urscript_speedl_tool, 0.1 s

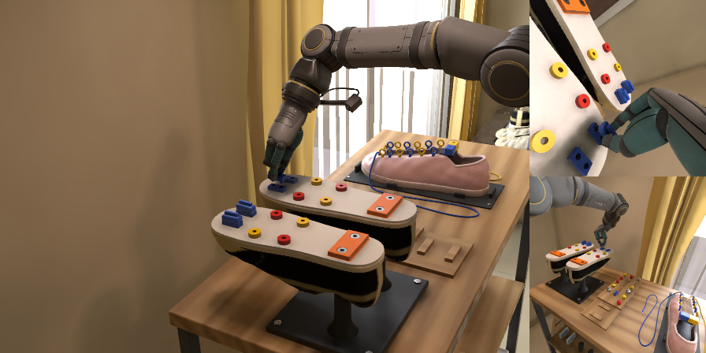R -4 421 927, -23 96 15, -53 0 -85, 2, tips 13 29 104, 13 50 105, 5 38 53. Base. Camera 612, -2 42 91, 100 6 0

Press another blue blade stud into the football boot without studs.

speedl(in_tool([0.006, 0.001, 0.017, -0.13, -0.02, 0.04]), a=5)
rq_move(255)
set_thumb([0.000, 0.000, 0.000])
set_index([0.000, 0.000, 0.000])
set_middle([0.000, 0.000, 0.000])
set_base([0.000, 0.000, 0.00])
